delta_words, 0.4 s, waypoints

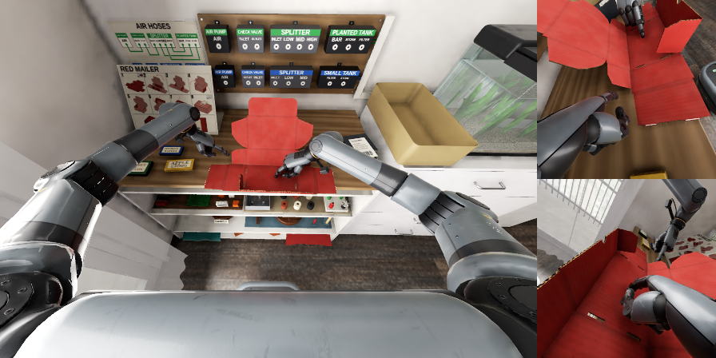R 96 612 446, -1 100 0, -98 -1 18, 0, tips 35 77 95, 29 109 121, 6 40 65, -13 38 59. L -280 588 530, -29 95 -14, -87 -32 -38, 0, tips 34 -82 88, 33 -143 96, 6 -40 64, -13 -38 59. Base. Head 0 55. Camera 1423, 0 82 58, 100 0 0

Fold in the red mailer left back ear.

R right 7 down 19 near 3 tipnear 1 tipright 4t500500500i498483504m500500500r500499501 L right 51 down 4 away 10 ccw 1 tipleft 1t500500500i500499499m500500501r500501501 B500500500
